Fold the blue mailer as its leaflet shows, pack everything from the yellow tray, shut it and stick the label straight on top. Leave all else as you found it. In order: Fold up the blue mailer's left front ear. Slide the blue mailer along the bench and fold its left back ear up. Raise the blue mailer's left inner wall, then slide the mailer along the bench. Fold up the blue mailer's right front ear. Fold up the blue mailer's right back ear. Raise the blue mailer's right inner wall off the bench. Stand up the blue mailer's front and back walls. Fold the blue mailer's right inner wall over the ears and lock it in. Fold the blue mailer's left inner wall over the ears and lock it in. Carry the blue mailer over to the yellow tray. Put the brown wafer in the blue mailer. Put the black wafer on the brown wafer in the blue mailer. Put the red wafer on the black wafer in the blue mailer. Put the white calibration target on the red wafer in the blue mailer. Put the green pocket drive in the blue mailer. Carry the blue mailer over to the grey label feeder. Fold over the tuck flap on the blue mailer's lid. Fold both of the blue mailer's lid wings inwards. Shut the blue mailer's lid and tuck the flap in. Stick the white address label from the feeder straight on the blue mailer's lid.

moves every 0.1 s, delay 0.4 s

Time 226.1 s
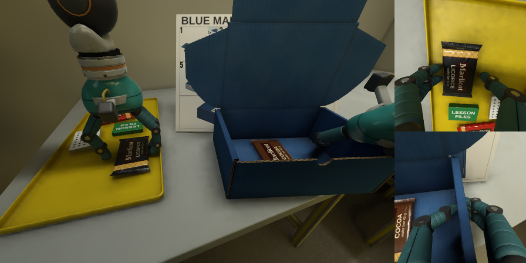C533 R571552319509575565600494494003t500488643i512508645m488509646e626489241 L463554313499600499404499471074t500546645i512455647m488456646e408450294 E507533

hold
Lt500495500m500505500
Lt500495500i500505500m500505500
Lt500495500i500505500m500505500
Lt500500501i500505500m500500501
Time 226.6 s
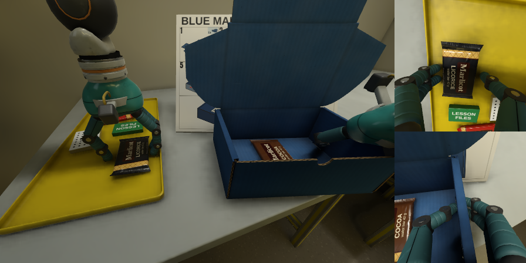C533 R571552319509575565600494494003t500488643i512508645m488509646e626489241 L463554314500600500404500471072t500545645i512456647m488457646e408450294 E507533

Lt500501500i500505500
Li500505500
Li500505500
Lt500495500i500502500m500503500
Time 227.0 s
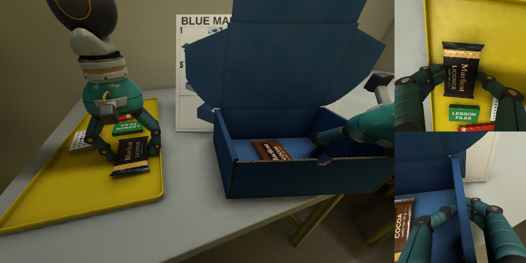C533 R571552319509575565600494494003t500488643i512508645m488509646e626489241 L463554314500600500404500471063t500540645i512458646m488461646e408450294 E507533

Lt500489498i500505499m500507499
Lt500483497i500510498m500512498
Lt500484497i500512498m500513498
Lt500484497i500514498m500514498
hold
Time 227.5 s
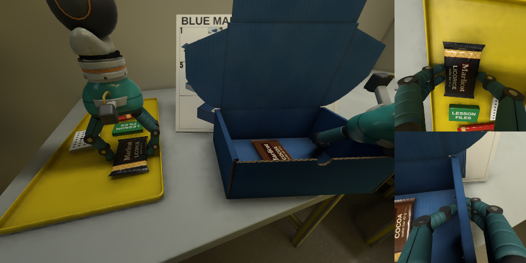C533 R571552319509575565600494494003t500488643i512508645m488509646e626489241 L463554314500600500404500471062t500541646i512463647m488461647e408450294 E507533

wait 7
L499498499
L499494499
L500486500
L501477500
L502461495500502500500e493475489
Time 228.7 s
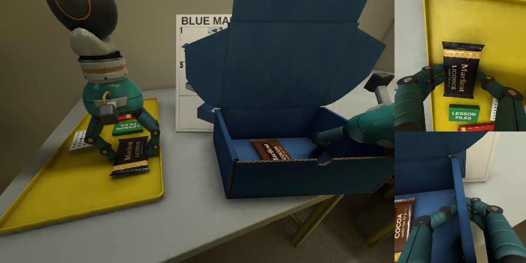C533 R571552319509575565600494494003t500488643i512508645m488509646e626489241 L463554314499600500404499471059t500538645i512463646m488462646e408450294 E507533

L505446489500504500500e491467485
L513444486500504500500e497468486
L524453487499505500500
L541471494500505500500
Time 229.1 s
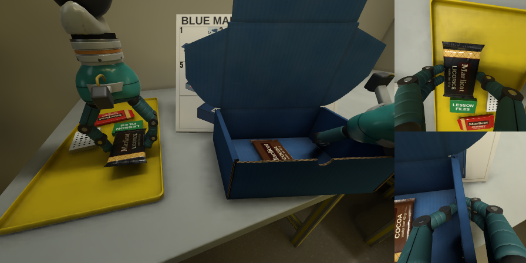C533 R571552319509575565600494494003t500488643i512508645m488509646e626489241 L463547313499600499404499471058t500538645i512463646m488462646e407447292 E507533

L556493499499505501500
L563501502499505500500e557503519
L564502503500505500500e558505514
L563501503500505500500e557509510
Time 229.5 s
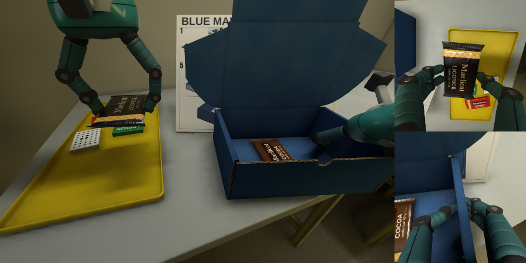C533 R571552319509575565600494494003t500488643i512508645m488509646e626489241 L471525308500600500402500478058t500538645i512463646m488462646e406434287 E507533

L563501503500505499500e556512506
L563503503500504499500e556515502
L563502503501505499500e557516498
L563501503501505499500e557518493
